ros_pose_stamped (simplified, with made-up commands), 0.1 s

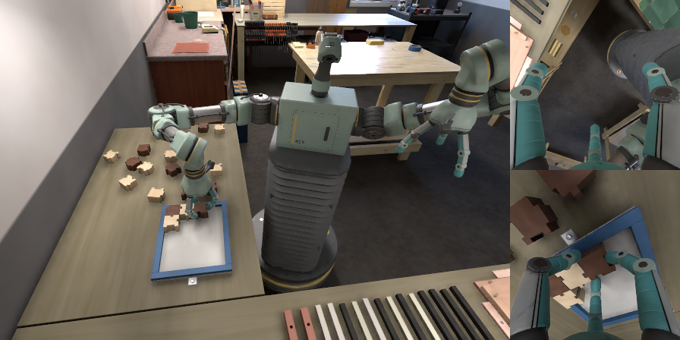R 439 -334 40, 0 -1 -100, 65 76 -1, 45, tips 0 -32 147, 22 13 146, -29 18 147. L 318 311 290, 0 0 -100, 0 -100 0, 142, tips 0 82 147, 71 -41 147, -71 -41 147. Base. Camera 982 -50 703, -75 -14 -64, -21 98 3
right_pose: {position: {x: 0.4388, y: -0.3341, z: 0.0404}, orientation: {x: -0.347, y: -0.938, z: 0.006, w: 0.000}}
right_gripper: {position: 0.0454}
right_thumb: {thumb_x: 0.0000, thumb_y: -0.0321, thumb_z: 0.1470}
right_index: {index_x: 0.0225, index_y: 0.0130, index_z: 0.1465}
right_middle: {middle_x: -0.0287, middle_y: 0.0184, middle_z: 0.1472}
left_pose: {position: {x: 0.3177, y: 0.3112, z: 0.2904}, orientation: {x: 1.000, y: 0.000, z: -0.001, w: 0.000}}
left_gripper: {position: 0.1421}
left_thumb: {thumb_x: 0.0000, thumb_y: 0.0820, thumb_z: 0.1466}
left_index: {index_x: 0.0711, index_y: -0.0411, index_z: 0.1465}
left_middle: {middle_x: -0.0711, middle_y: -0.0411, middle_z: 0.1465}
base: {forward: 0.0000, left: 0.0000, turn_left: 0.000}

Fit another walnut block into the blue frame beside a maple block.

right_pose: {position: {x: 0.4391, y: -0.3343, z: 0.0431}, orientation: {x: -0.347, y: -0.938, z: 0.005, w: 0.001}}
right_gripper: {position: 0.0510}
right_thumb: {thumb_x: 0.0000, thumb_y: -0.0361, thumb_z: 0.1470}
right_index: {index_x: 0.0255, index_y: 0.0150, index_z: 0.1465}
right_middle: {middle_x: -0.0316, middle_y: 0.0194, middle_z: 0.1472}
left_pose: {position: {x: 0.3178, y: 0.3106, z: 0.2907}, orientation: {x: 1.000, y: 0.000, z: 0.000, w: 0.000}}
